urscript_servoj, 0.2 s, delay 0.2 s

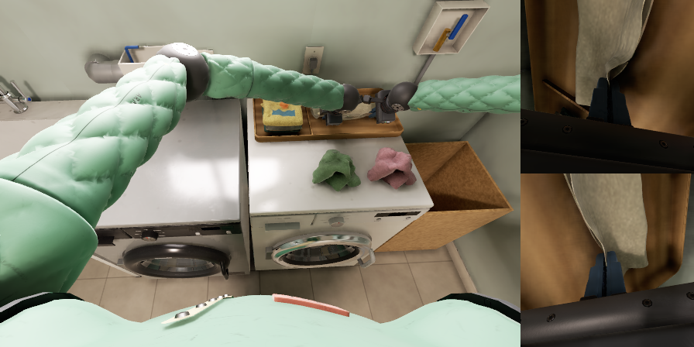R joints 88 55 -122 91 -125 33 -32, 879 -452 27, 52 3 -85, 85 5 53, 2. L joints 78 -4 -111 68 50 -65 3, 871 -263 27, 53 3 -85, -85 -5 -53, 3. Torso joints 826. Base. Head 0 56. Camera 138 -8 722, 55 0 -83, 0 -100 0
servoj([1.5356, 0.9641, -2.1323, 1.5842, -2.1803, 0.5738, -0.5656]) # right
rq_move(250) # right
servoj([1.3693, -0.0702, -1.9292, 1.1880, 0.8796, -1.1341, 0.0542]) # left
rq_move(248) # left
set_torso([0.826])
set_base([0.000, 0.000, 0.0000])
set_head([0.0012, 0.9769])

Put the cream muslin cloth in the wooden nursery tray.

servoj([1.5379, 0.9679, -2.1319, 1.5891, -2.1794, 0.5754, -0.5669]) # right
rq_move(208) # right
servoj([1.3722, -0.0672, -1.9270, 1.1958, 0.8818, -1.1397, 0.0539]) # left
rq_move(199) # left
